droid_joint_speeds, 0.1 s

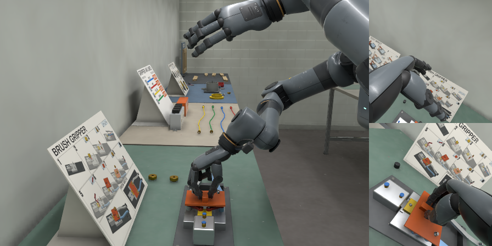R joints 45 48 -71 116 20 -76 86, 543 -68 86, 1 2 -100, 100 -6 1, 10, tips 16 35 123, 25 61 124, 6 61 124, -14 43 56. L joints 77 57 -33 119 -127 89 -54, 540 2 500, 49 -68 -55, -80 -60 4, 96, tips 17 13 122, 29 -106 123, 6 -107 125, -18 -107 121. Torso joints 684. Base. Camera 599 853 505, 0 -97 -23, -100 0 0

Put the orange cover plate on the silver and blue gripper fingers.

[0.01, -0.05, -0.03, -0.05, -0.01, -0.03, -0.01, 1.00, 0.000, 0.000, 0.000, 0.000, 0.000, 0.000, 0.000, 0.000, 0.000, 0.000, 0.000, 0.000, 0.00, 0.00, 0.00, 0.00, 0.00, 0.00, 0.00, 0.00, 0.000, 0.000, 0.000, 0.000, 0.000, 0.000, 0.000, 0.000, 0.000, 0.000, 0.000, 0.000, 0.000, 0.000, 0.000, 0.00]
